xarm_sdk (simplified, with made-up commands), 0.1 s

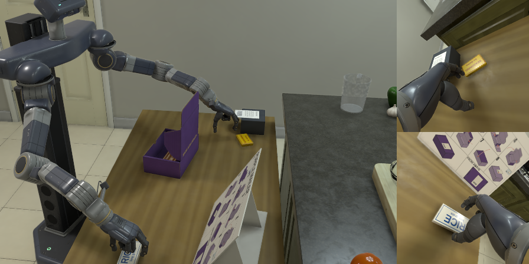R 602 -498 45, 1 1 -100, 97 24 1, 74, tips 15 2 124, 24 91 125, 7 91 126, -10 40 66, -22 39 59. L 629 310 52, 2 -3 -100, -80 -59 0, 76, tips 15 -1 125, 24 -92 125, 6 -92 126, -10 -41 66, -21 -39 59. Base. Camera 1162 -1300 1008, -33 80 -50, 92 38 0
right.set_servo_cartesian([601.5, -497.8, 45.2, 179.6, -0.3, 104.0])
right.set_gripper_position(656)
right.move_thumb(15.1, 2.1, 124.4)
right.move_index(23.8, 91.1, 125.3)
right.move_middle(6.7, 91.3, 125.8)
right.move_ring(-10.3, 40.1, 65.8)
right.move_little(-21.6, 39.2, 59.3)
left.set_servo_cartesian([629.3, 310.3, 52.1, -179.9, -2.1, -53.6])
left.set_gripper_position(673)
left.move_thumb(14.9, -1.1, 124.5)
left.move_index(23.6, -92.1, 125.3)
left.move_middle(5.8, -92.2, 125.6)
left.move_ring(-10.1, -40.7, 66.1)
left.move_little(-21.1, -39.4, 59.5)
base.move(0.0, 0.0, 0.0)

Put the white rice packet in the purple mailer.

right.set_servo_cartesian([601.0, -498.0, 45.6, 179.6, -0.2, 104.0])
right.set_gripper_position(657)
right.move_thumb(15.1, 2.2, 124.4)
right.move_index(24.1, 91.6, 125.2)
right.move_ring(-10.3, 40.0, 65.7)
right.move_little(-21.3, 39.3, 59.3)
left.set_servo_cartesian([626.9, 312.6, 52.7, -179.9, -2.1, -53.6])
left.set_gripper_position(674)
left.move_thumb(15.0, -0.8, 124.3)
left.move_index(23.6, -92.3, 125.2)
left.move_middle(5.8, -92.4, 125.6)
left.move_ring(-10.2, -40.9, 66.1)
left.move_little(-21.5, -39.4, 59.1)
base.move(2.2, -3.1, 0.0)
